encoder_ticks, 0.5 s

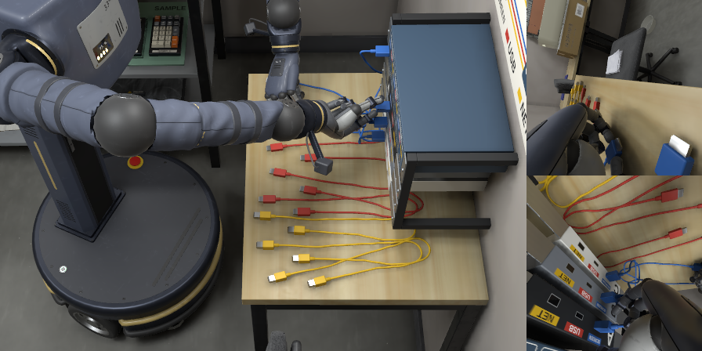R joints 115 12 -133 88 20 4 -66, 642 98 193, 61 79 4, -16 17 -97, 28, tips 15 17 125, 15 77 125, 6 43 74, -10 39 65, -22 39 57. L joints 70 66 -98 123 70 -27 -45, 447 163 0, 49 -4 -87, 8 100 0, 10, tips 17 -29 106, 18 -64 108, 6 -44 74, -10 -41 66, -21 -39 59. Torso joints 646. Camera 886 -827 1394, -26 49 -84, 90 43 -3
3352,2189,535,3052,2272,2096,1297,28,15,17,125,15,77,125,6,43,74,-10,39,65,-22,39,57,2847,2804,936,3448,2843,1740,1535,10,17,-29,106,18,-64,108,6,-44,74,-10,-41,66,-21,-39,59,646

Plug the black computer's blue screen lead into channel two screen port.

3258,2362,638,3139,2108,2127,1111,19,15,23,125,15,71,125,6,44,74,-10,40,66,-22,40,59,2842,2806,940,3453,2820,1743,1547,0,18,-39,102,20,-53,103,6,-44,71,-10,-41,63,-21,-39,56,646
